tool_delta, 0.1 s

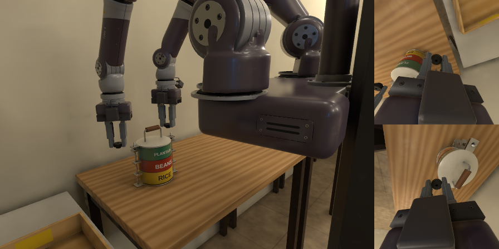R -77 208 803, -1 100 -1, -94 -1 34, 27. L -221 230 673, -1 100 0, -99 -1 -11, 26. Base. Camera 444, -1 26 97, 100 3 0

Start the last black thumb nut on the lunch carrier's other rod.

R459513475501499470490 L447484497500499500490 B500500500
